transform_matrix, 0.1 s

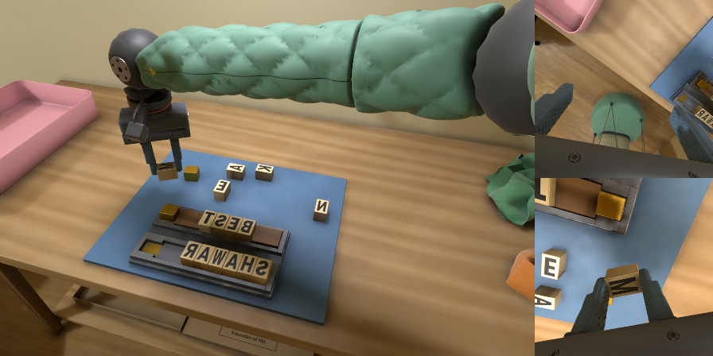R 804 -141 888, 0 0 -100, -8 100 0, 35. L 754 116 1126, 0 0 -100, 0 -100 0, 110. Camera 272 -253 1305, 74 -12 -66, -15 -99 1
right matrix: -0.997 -0.080 0.000 0.804 -0.080 0.997 -0.003 -0.141 0.000 -0.003 -1.000 0.888; gripper: 0.035
left matrix: 1.000 0.000 -0.002 0.754 0.000 -1.000 0.000 0.116 -0.002 0.000 -1.000 1.126; gripper: 0.110

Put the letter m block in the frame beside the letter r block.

right matrix: -0.959 0.283 -0.002 0.775 0.283 0.959 -0.003 -0.144 0.001 -0.003 -1.000 0.888; gripper: 0.025
left matrix: 1.000 0.000 -0.001 0.754 0.000 -1.000 0.001 0.116 -0.001 -0.001 -1.000 1.126
